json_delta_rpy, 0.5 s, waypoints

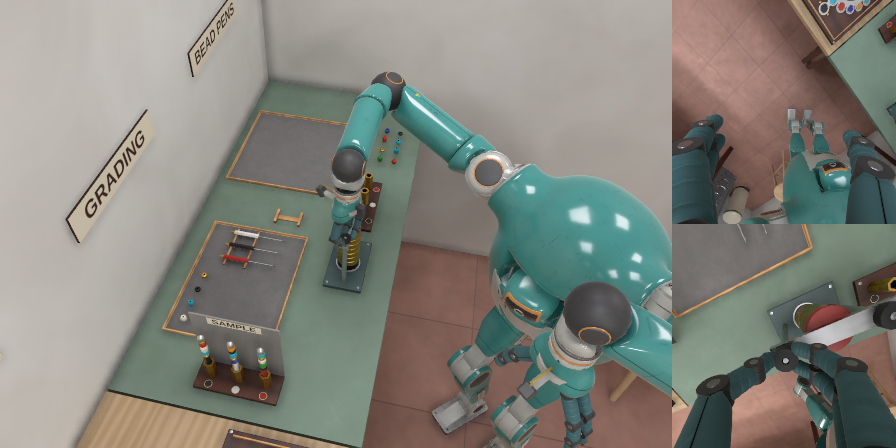R 379 -362 191, 0 0 -100, -92 -40 0, 16, tips 0 -17 144, 12 16 146, -12 16 146. L 431 218 444, 0 0 -100, 0 -100 0, 126, tips 0 75 145, 12 -74 147, -12 -74 147. Base. Camera 878 341 1222, -37 -55 -75, -84 54 2

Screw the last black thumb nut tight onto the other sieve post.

{"right": {"position": {"x": -0.4, "y": -1.6, "z": 0.9}, "rotation": {"roll": 0.0, "pitch": -0.4, "yaw": -52.0}, "grip": 0.00, "thumb": {"thumb_x": 0.0, "thumb_y": 29.9, "thumb_z": -16.6}, "index": {"index_x": 0.0, "index_y": -23.9, "index_z": -10.9}, "middle": {"middle_x": 0.0, "middle_y": -25.9, "middle_z": -12.0}}, "left": {"position": {"x": -0.3, "y": -0.2, "z": 0.1}}}
